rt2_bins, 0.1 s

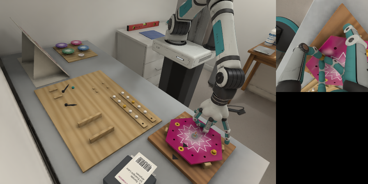R 407 492 850, 0 0 -100, 96 -27 0, 11, tips 0 -14 132, 90 -29 145, 8 11 132, -8 10 132, -94 -31 144. Base. Camera 975 635 1378, -56 -57 -60, -75 65 8

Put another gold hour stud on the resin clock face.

0 128 128 128 128 128 128 232 128 127 128 130 128 127 128 128 129 127 128 129 128 128 128 128 128 128
